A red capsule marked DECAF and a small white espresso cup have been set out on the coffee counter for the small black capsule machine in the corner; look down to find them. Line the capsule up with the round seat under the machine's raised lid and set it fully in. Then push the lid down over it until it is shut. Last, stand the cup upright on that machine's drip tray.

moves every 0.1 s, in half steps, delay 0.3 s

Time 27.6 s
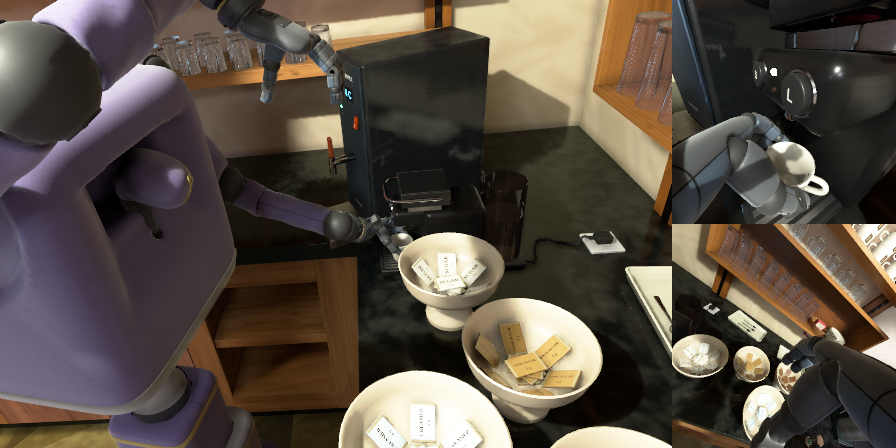C533 R483550414500600500597500478082t517489604i526592607m507592607e438521346 L521689510567573484477499403054t517496605i526426607m507426607e417631507

Lt500504500
L496496498
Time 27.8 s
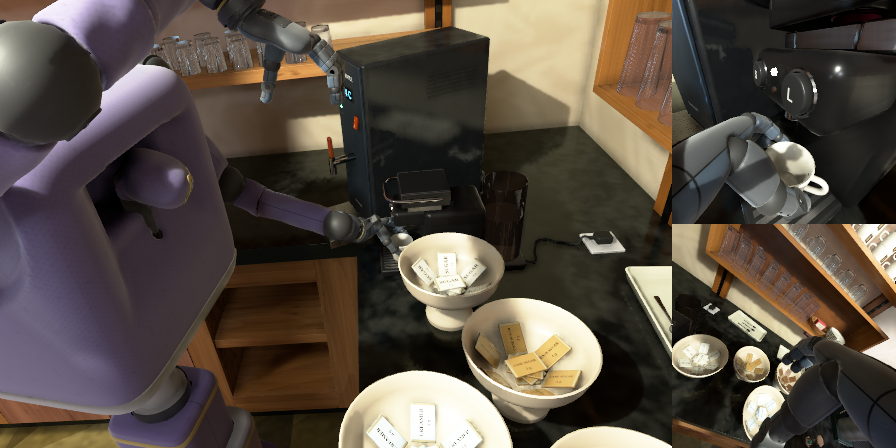C533 R483550414500600500597500478082t517489604i526592607m507592607e438521346 L521689510567573484477499403060t517498606i526423607m507423607e417631507

L484486502
L469474506
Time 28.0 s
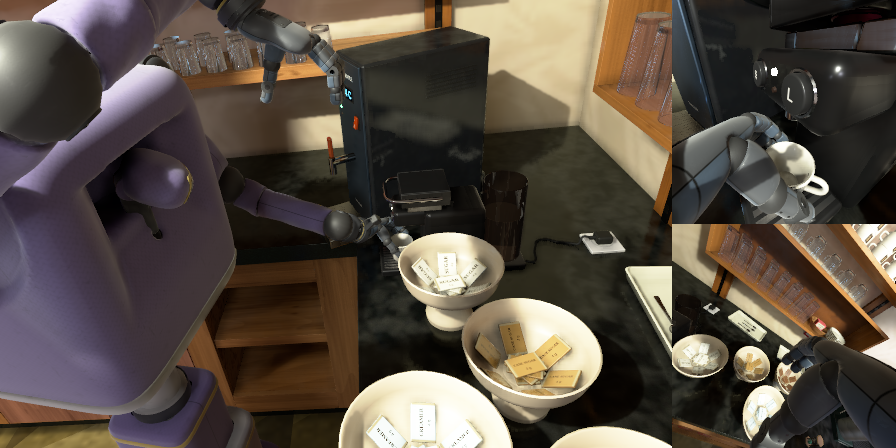C533 R483550414500600500597500478082t517489604i526592607m507592607e438521346 L521689510567573484477499403072t517504606i526416607m507416607e417631507

L448466508
L434464506
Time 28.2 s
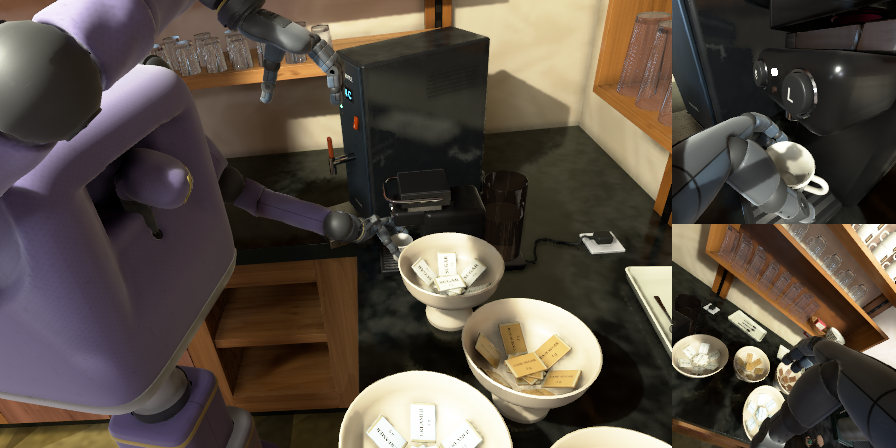C533 R483550414500600500597500478082t517489604i526592607m507592607e438521346 L520689510567573484477499403073t517504606i526416607m507416607e417631507

L427466503e433490534
L425470496e434488530
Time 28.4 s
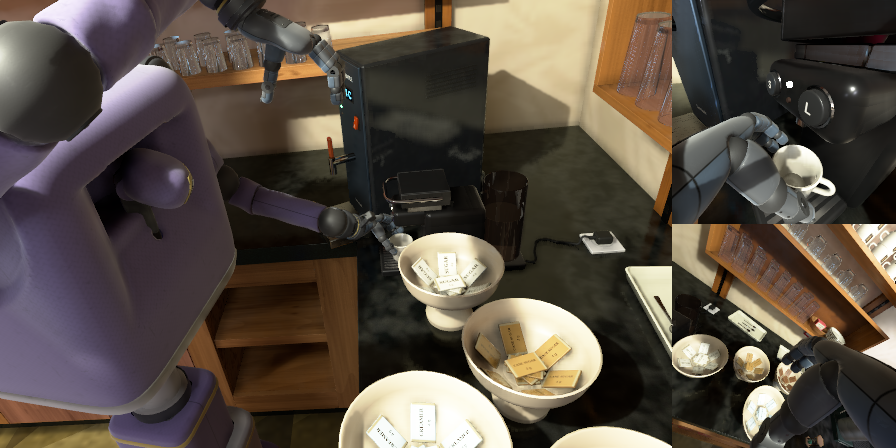C533 R483550414500600500597500478082t517489604i526592607m507592607e438521346 L516685511567573484477499403072t517504606i526416607m507416607e413631509

L438476493
L456480492
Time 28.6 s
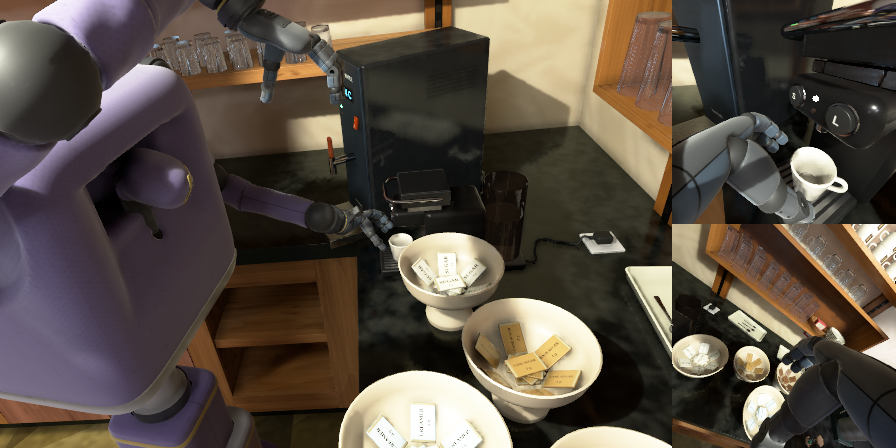C533 R482550414500600500597500478082t517489604i526592607m507592607e438521346 L509682511567573484477499403072t517504606i526416607m507416607e406631512

L475488493
hold
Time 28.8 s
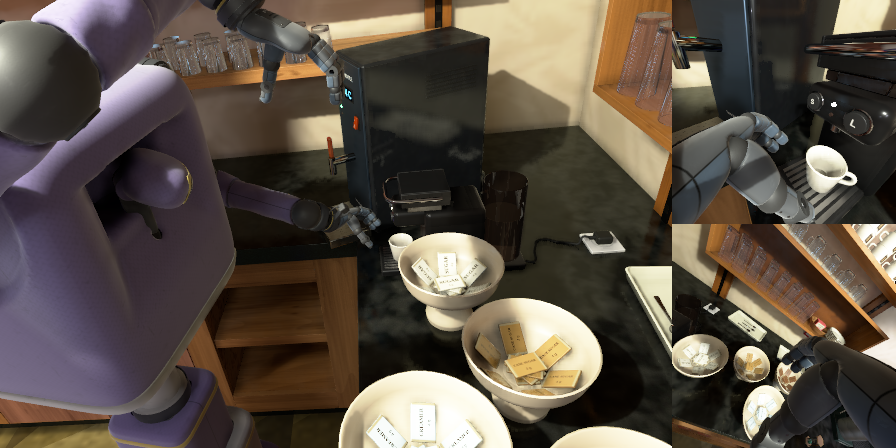C533 R482550414500600500597500478082t517489604i526592607m507592607e438521346 L501679511567573484477499403072t517504606i526416607m507416607e399629516

hold
L498496499
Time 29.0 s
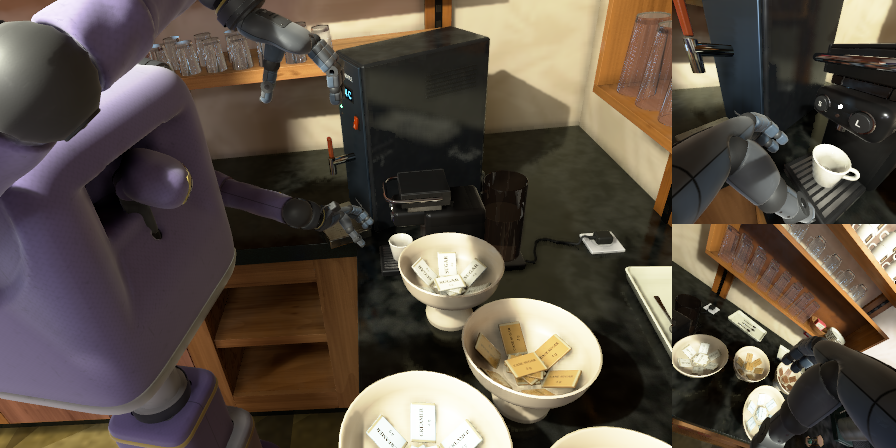C533 R482550414500600500597500478082t517489604i526592607m507592607e438521346 L497677510567573484477500403072t517504606i526416607m507416607e394629517

hold
hold
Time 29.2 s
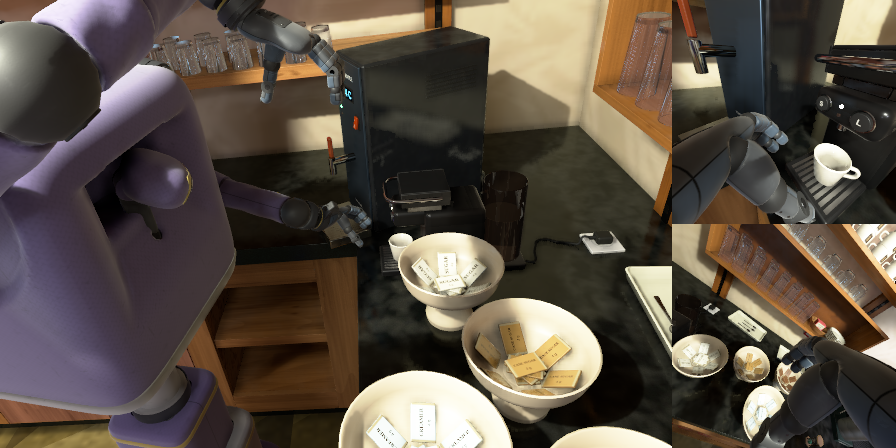C533 R483550414500600500597500478082t517489604i526592607m507592607e438521346 L497677510567573484477500403072t517504606i526416607m507416607e393628517

hold
hold
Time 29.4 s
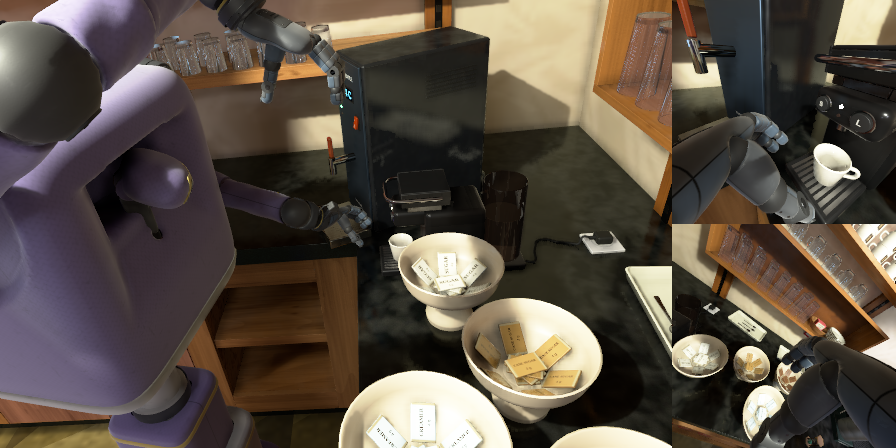C533 R483550414500600500597500478082t517489604i526592607m507592607e438521346 L497677510567573484477500403072t517504606i526416607m507416607e393628517

hold
hold
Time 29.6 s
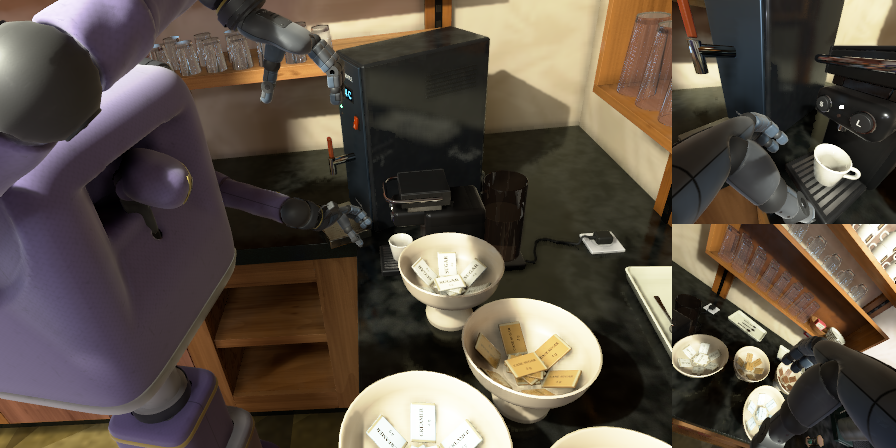C533 R482550414500600500597500478082t517489604i526592607m507592607e438521346 L497677510567573484477500403072t517504606i526416607m507416607e393628517

hold
hold
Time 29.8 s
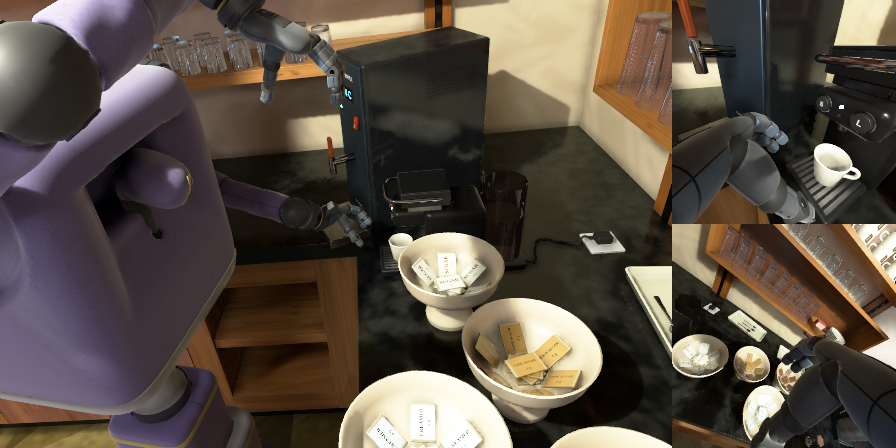C533 R482550414500600500597500478082t517489604i526592607m507592607e438521346 L497677510567573484477500403072t517504606i526416607m507416607e393628517

done
